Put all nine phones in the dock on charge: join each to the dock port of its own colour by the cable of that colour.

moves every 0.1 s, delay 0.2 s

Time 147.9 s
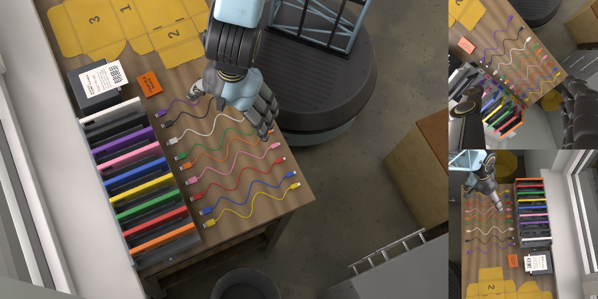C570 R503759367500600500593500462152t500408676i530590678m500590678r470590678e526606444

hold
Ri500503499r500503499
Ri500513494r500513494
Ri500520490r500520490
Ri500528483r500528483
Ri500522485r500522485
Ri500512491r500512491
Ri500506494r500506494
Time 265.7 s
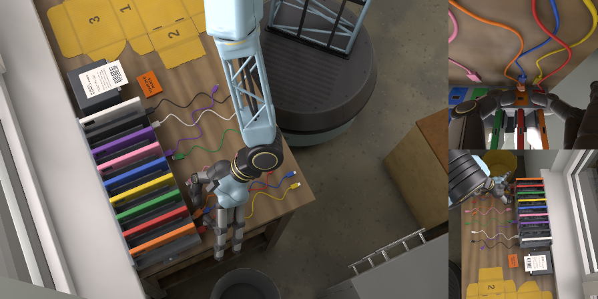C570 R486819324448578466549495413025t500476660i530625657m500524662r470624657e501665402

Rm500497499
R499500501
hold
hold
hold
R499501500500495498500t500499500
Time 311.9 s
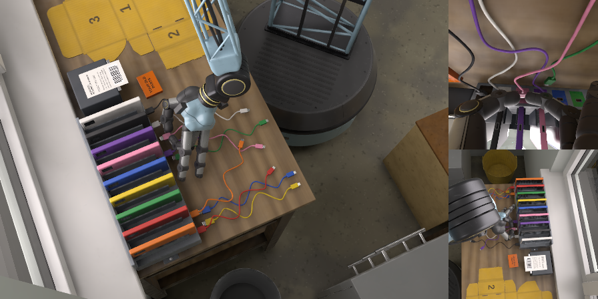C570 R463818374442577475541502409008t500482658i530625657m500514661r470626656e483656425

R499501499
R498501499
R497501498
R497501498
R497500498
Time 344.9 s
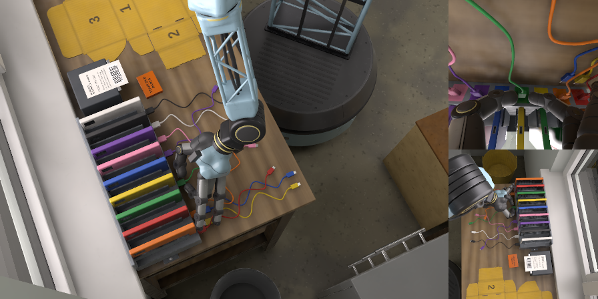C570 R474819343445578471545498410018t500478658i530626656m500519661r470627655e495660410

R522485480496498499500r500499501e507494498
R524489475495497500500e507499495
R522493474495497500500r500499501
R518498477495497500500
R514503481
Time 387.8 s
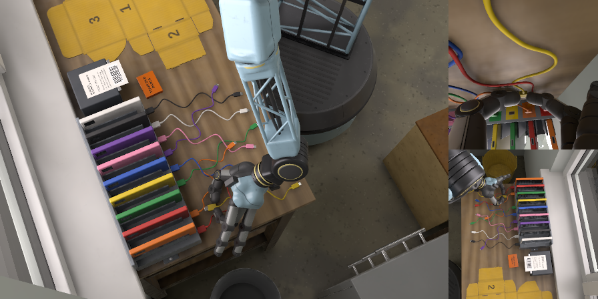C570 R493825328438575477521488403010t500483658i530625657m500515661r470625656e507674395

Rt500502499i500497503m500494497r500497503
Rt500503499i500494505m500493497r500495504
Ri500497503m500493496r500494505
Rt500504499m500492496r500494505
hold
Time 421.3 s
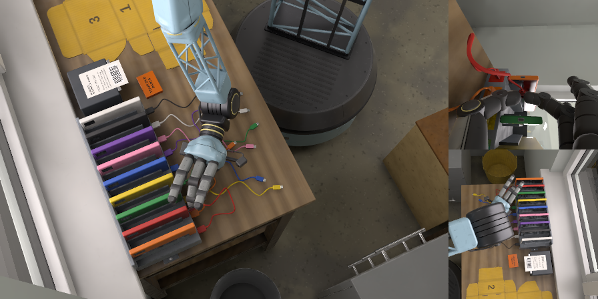C570 R480805323476505403493400497004t500484659i530595676m500511661r470595677e474692418

hold
R496499497499500501500
R500499498t500516489i500507497m500476483r500506496
R500499499t500506495i500517491m500492493r500516491
R500499499t500497499i500523486m500505498r500527483
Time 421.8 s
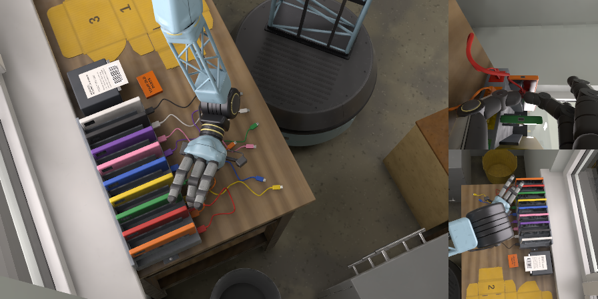C570 R480805324475505403493400497004t500484659i530595676m500511661r470595677e474692419

Rt500496499m500508499r500523485
Rt500495499i500512490m500509500r500515489
R499500499t500496499i500509492m500505501
Rt500497499
hold
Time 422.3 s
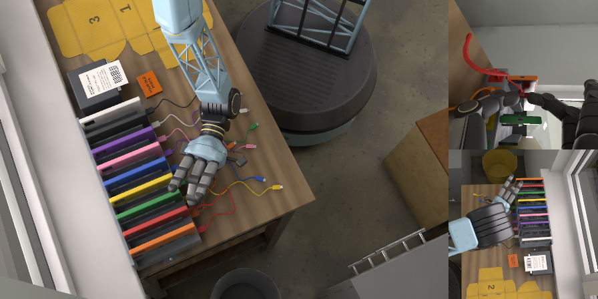C570 R480804323475504403493400497015t500480658i530619662m500518660r470623659e474692418

hold
R502498507
R506493514500499501500t500499501
R514485521500496503500
R522479523501491507500t500500501
R527481519504483515500t500501500
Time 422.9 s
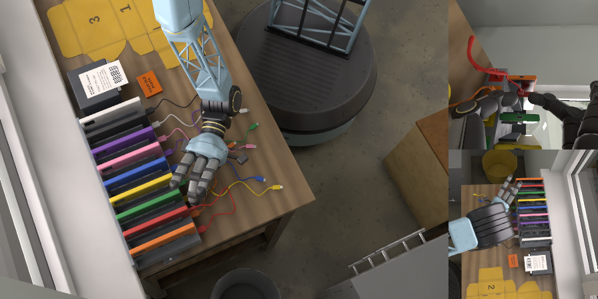C570 R481803326476504403494400497017t500478657i530624657m500519660r470625657e474690419

R527486514505475522500t500502500
R525490509505471526500
R523493507504469526500
R521494505504469526500
R520496505503469527500
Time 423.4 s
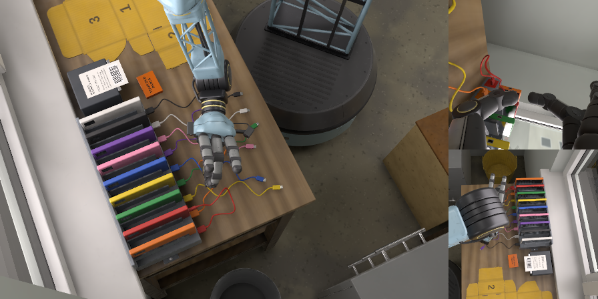C570 R494795335506508400524403494016t500479658i530624657m500519660r470625657e480675417

R519496504502469527500
R519496503502468526500
R519498502501468526500
R519499502500468525500
R519500502500468525500
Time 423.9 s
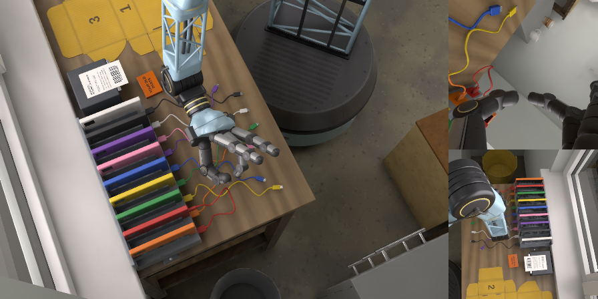C570 R506793338549525416564425515016t500480658i530624657m500519660r470625657e493663410

R519501501500467525500
R520503500499467525500
R519505500498467524500
R519507500498466523500
R520509500498466523500
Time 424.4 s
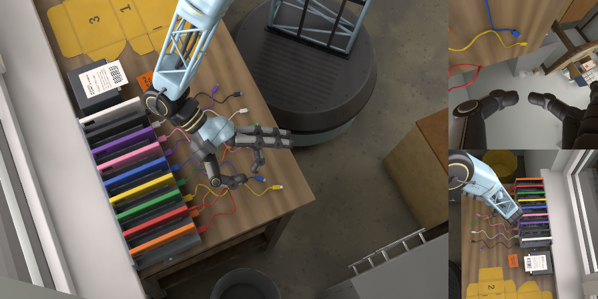C570 R516794339570551451571457556016t500480658i530624657m500519660r470625657e511655401

R520513499498466523500
R520515499498466523500
R518518498499468521500
R516520498499470519500
R514522499499474517500
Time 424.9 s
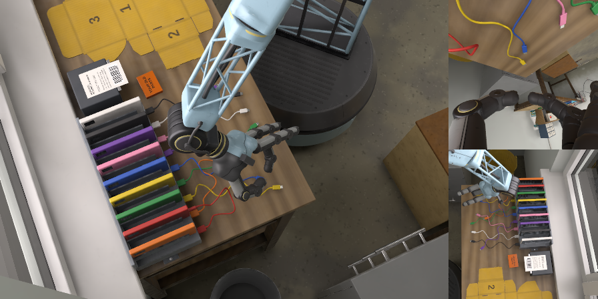C570 R526800341563577488538483591016t500480658i530624657m500519660r470625657e533652392

R511521499499478515500
R509522500500485510500
R506523500500492506500
R502520500
R501513500500499501500
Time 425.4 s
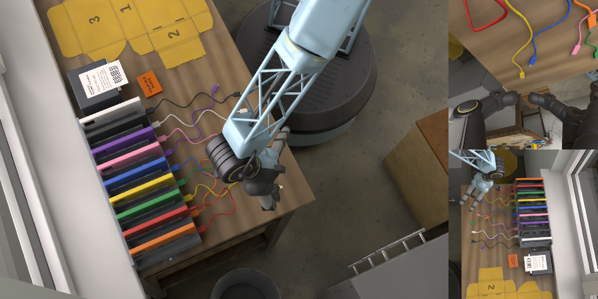C570 R532811341541591509500490600016t500480658i530624657m500519660r470625657e551656386

R500507500
R500503500
hold
hold
hold
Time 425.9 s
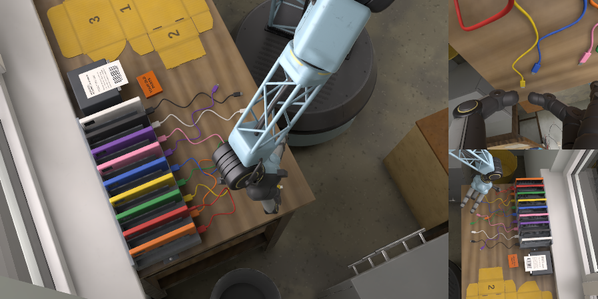C570 R533818341538592510498490599016t500480658i530624657m500519660r470625657e552660383

hold
R500502500500500497500
R500504500500500493500
R499508501501501489500
R499509501501501485500
R499511501501501484500
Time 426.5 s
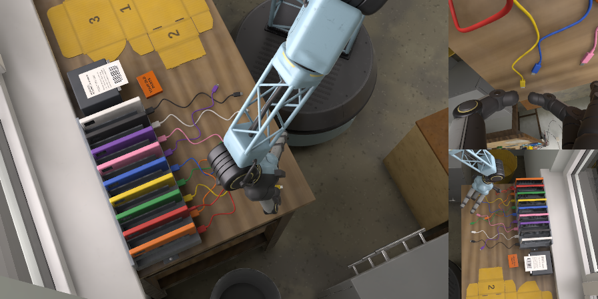C570 R533818341544589510497490599016t500480658i530624657m500519660r470625657e549662383

R499511501500500485500
R500511501500500490500
R501509501
R500508500
R500507500
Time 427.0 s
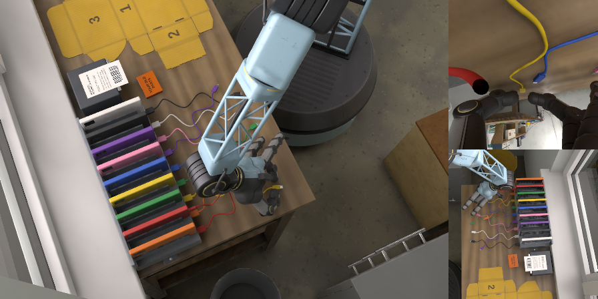C570 R533824341562577511496489599016t500480658i530624657m500519660r470625657e534674382

R500505500
hold
Rt500499501
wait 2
Rt500501501m500496500
Rt500503501m500495500
Rm500495500
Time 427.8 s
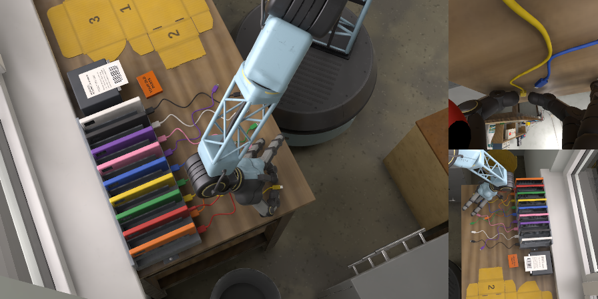C570 R533826341563577511496490599015t500481657i530625657m500519660r470625657e533676382

Rt500503501m500495500
Rt500503501m500495500
Rt500503501m500495500
Rt500501499i500499501m500495497r500499501
Rt500506496i500495504m500487491r500495505
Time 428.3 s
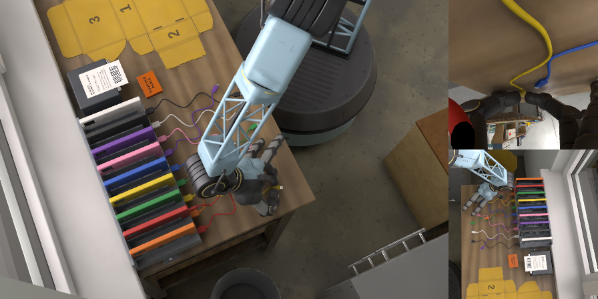C570 R533826341563577511496490599005t500484657i530625657m500512661r470625657e533676382

Rt500511493i500493506m500479485r500493506
Rt500513492i500492506m500477484r500493506
Rt500515492i500492506m500476484r500491507
Ri500492506r500493505
Ri500492506
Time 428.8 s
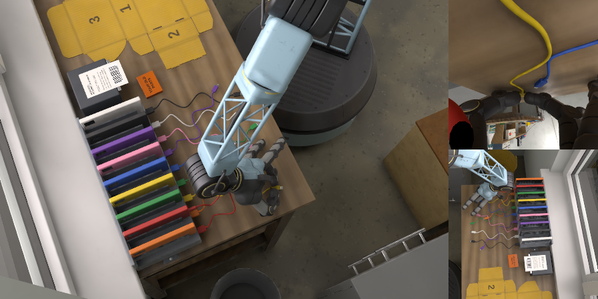C570 R533825341562577511496489599005t500483657i530621660m500511660r470616665e533676381

Rt500515491r500498501
hold
hold
R498494501i500492506r500503498e495493504
R496484502500503499500
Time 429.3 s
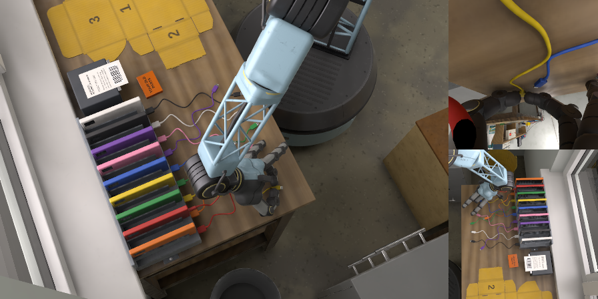C570 R533825341562577512496488599005t500484657i530619661m500511661r470604673e534677381

R491476503501511494500i500492505
R487474506503520488500t500512493i500492505m500480487r500503498
R481476509505527483500t500509495i500492505m500485491
R479477510505531480500t500510494i500492505m500483489
R480479511506533478500t500512492i500492504m500480487
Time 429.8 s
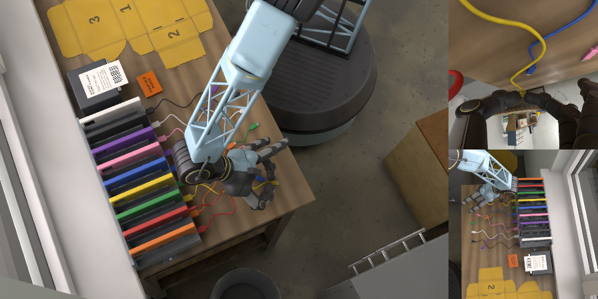C570 R529816343571570501513485598004t500484658i530608669m500511661r470604673e527671386

R481481510506534477500t500513492i500492504m500478486r500504497
R482484510506534477500t500515491i500493503m500476484
R482486510505533477500i500495503
R482488510505533476500
R481490510505533476500t500515490
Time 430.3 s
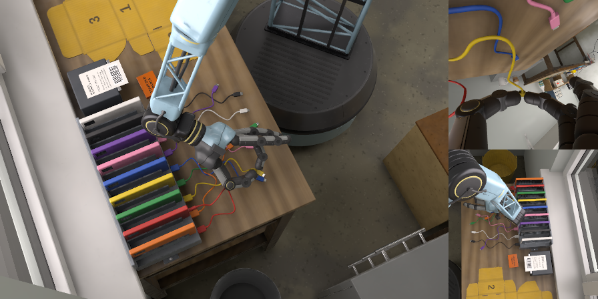C570 R520806347582543461555462574004t500484658i530597675m500511661r470602674e503670399

R482492509505532475500
R481493509505532475500
R480496509504531475500
R480498508503531475500
R479502507503531474500
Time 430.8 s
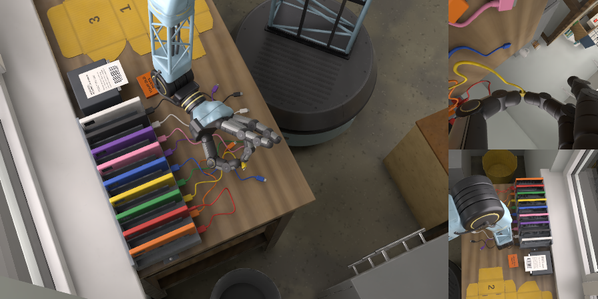C570 R509800350560517422563430533004t500484658i530595676m500511661r470602674e484674413

R478503506502530473500
R478505506501530473500
R477506503500529473500
R476507500500527475500
R474506497499525477500
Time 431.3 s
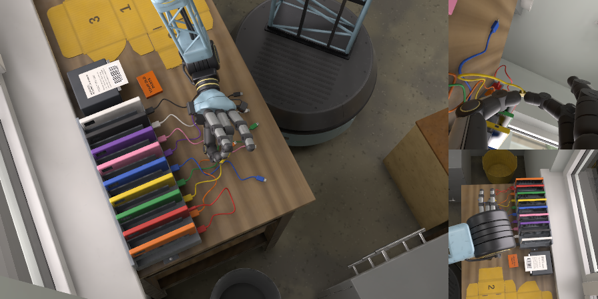C570 R497801353515503401532405502004t500484658i530595676m500511661r470602674e470684427

R474505493499521480500
R474505490499516484500
R475504487499509491500
R477503487500504497500
R482502489
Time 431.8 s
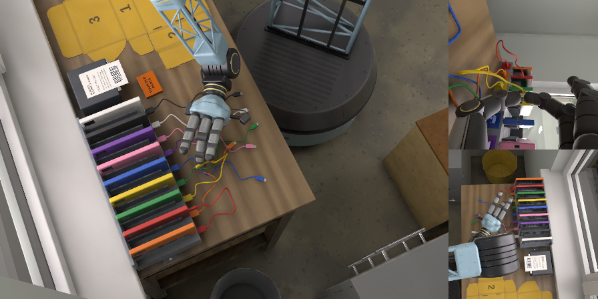C570 R483804350480503402497400498004t500484658i530595676m500511661r470602674e461693436

R488500492t500516491m500475483
R494500495e499501502
R496500497
hold
R499500500
